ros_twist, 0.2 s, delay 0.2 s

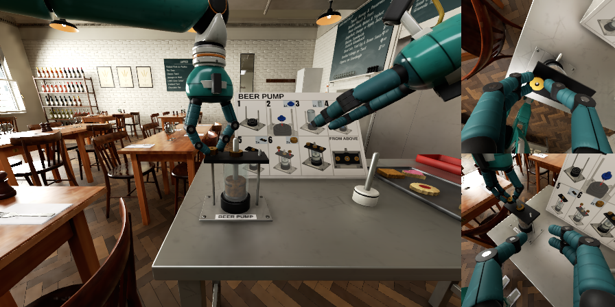R 470 -156 210, 59 54 -60, 68 -74 0, 34, tips 0 -26 146, 12 24 147, -12 25 147. L 542 37 147, -1 0 -100, 40 -92 0, 16, tips 0 17 144, 12 -15 145, -12 -16 146. Base. Head 0 17. Camera 202 0 235, 96 0 -30, 0 -100 0

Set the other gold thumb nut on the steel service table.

right_twist: {linear: {x: 0.000, y: 0.000, z: 0.000}, angular: {x: 0.00, y: 0.00, z: 0.00}}
right_gripper: {position: 0.034}
right_thumb: {thumb_x: 0.000, thumb_y: 0.000, thumb_z: 0.000}
right_index: {index_x: 0.000, index_y: 0.000, index_z: 0.000}
right_middle: {middle_x: 0.000, middle_y: 0.000, middle_z: 0.000}
left_twist: {linear: {x: 0.003, y: 0.003, z: 0.001}, angular: {x: 0.02, y: 0.05, z: 2.14}}
left_gripper: {position: 0.001}
left_thumb: {thumb_x: 0.000, thumb_y: 0.000, thumb_z: 0.000}
left_index: {index_x: 0.000, index_y: 0.000, index_z: 0.000}
left_middle: {middle_x: 0.000, middle_y: 0.000, middle_z: 0.000}
cmd_vel: {linear: {x: 0.000, y: 0.000}, angular: {z: 0.00}}
head: {pan: 0.00, tilt: 0.00}
